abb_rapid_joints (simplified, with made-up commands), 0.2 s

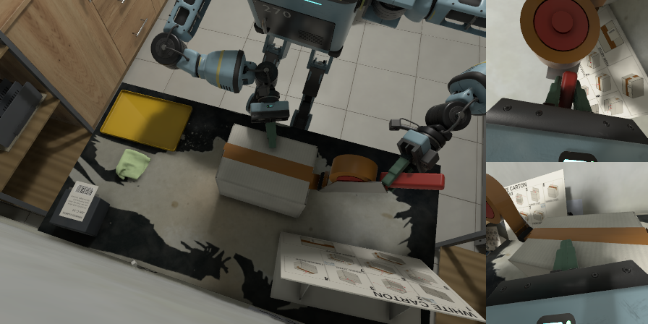R joints 88 15 -97 116 -15 -75 86, 484 95 917, 85 46 -25, 48 -88 0, 0. L joints 83 97 -70 124 17 -10 -50, 522 404 1025, 90 -32 -29, -6 57 -82, 22. Torso joints 411. Base. Camera 883 200 1727, -35 -18 -92, -41 91 -2
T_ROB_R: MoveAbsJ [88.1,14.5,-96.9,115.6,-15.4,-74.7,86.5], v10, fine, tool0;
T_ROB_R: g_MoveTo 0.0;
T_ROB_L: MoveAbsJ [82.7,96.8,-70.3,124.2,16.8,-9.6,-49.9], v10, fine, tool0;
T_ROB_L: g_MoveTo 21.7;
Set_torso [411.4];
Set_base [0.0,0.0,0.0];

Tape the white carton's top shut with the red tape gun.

T_ROB_R: MoveAbsJ [87.9,14.5,-97.2,115.0,-14.0,-74.5,86.3], v50, fine, tool0;
T_ROB_L: MoveAbsJ [87.0,95.0,-75.7,124.8,9.3,-11.5,-43.2], v150, fine, tool0;
T_ROB_L: g_MoveTo 0.0;
